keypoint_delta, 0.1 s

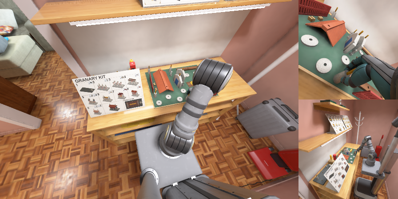R 314 660 444, 0 100 0, -2 0 100, 15, tips 12 27 105, 18 55 106, 4 53 105. Base. Head -15 58. Camera 716, 0 85 53, 100 0 0

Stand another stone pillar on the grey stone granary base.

R500488500500500514500501485t501513497i499491497m500496498 B500500500
